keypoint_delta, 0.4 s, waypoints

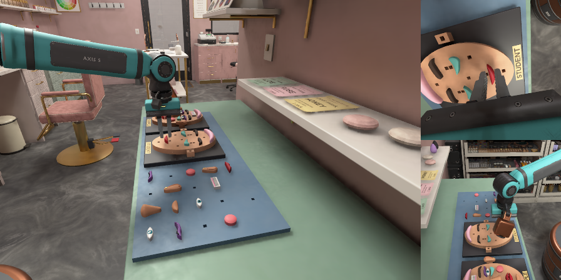R -159 337 751, 0 100 -1, -98 0 -22, 16. Camera 418, 0 43 90, 100 1 0

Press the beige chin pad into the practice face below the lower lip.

R536490352508501503490501499
